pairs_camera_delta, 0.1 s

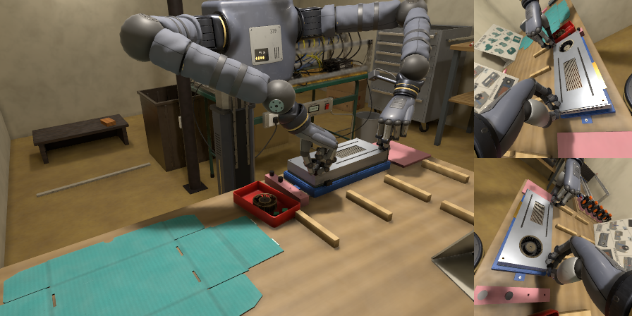R 195 27 851, 4 90 43, 98 -12 16, 3, tips 13 36 124, 24 54 125, 6 54 125, -10 42 56, -22 42 51. L 415 -37 964, 5 90 42, 65 -35 68, 3, tips 16 -36 124, 24 -54 125, 6 -54 125, -10 -43 56, -22 -42 51. Base. Camera 468, -4 -90 -43

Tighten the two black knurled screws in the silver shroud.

R: position x=+0 y=+0 z=+1 rotation rx=+0.4 ry=+9.8 rz=+4.5 grip=-3 thumb thumb_x=+3 thumb_y=+14 thumb_z=-4 index index_x=-2 index_y=-6 index_z=-3 middle middle_x=+0 middle_y=-5 middle_z=-2 ring ring_x=+0 ring_y=-1 ring_z=+0 little little_x=+0 little_y=+0 little_z=+0 | L: position x=-1 y=-1 z=-1 rotation rx=+0.4 ry=+9.7 rz=+4.8 grip=-3 thumb thumb_x=+0 thumb_y=-12 thumb_z=-4 index index_x=-2 index_y=+6 index_z=-2 middle middle_x=+0 middle_y=+3 middle_z=-1 ring ring_x=+0 ring_y=+0 ring_z=+0 little little_x=+0 little_y=+0 little_z=+0 | base forward=+0 left=+0 turn_left=+0.0
